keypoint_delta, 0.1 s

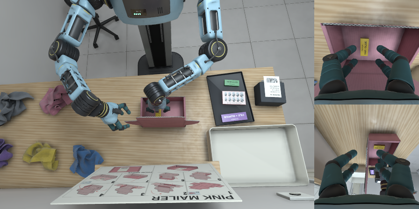R -210 765 153, 34 94 -7, 1 7 100, 42, tips 19 -29 131, 19 29 131, -19 29 131, -19 -29 131. L -70 896 237, 0 100 -1, 100 0 2, 44, tips 19 30 131, 19 -30 131, -19 -30 131, -19 30 131. Base. Camera 1793, -8 96 27, 100 9 0

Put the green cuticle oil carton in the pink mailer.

R500500500500499495500500504t500500500i500500501m500500500r500500500 L564470509505500517500501487t500500500i500499500m500499500r500501500 B500500500
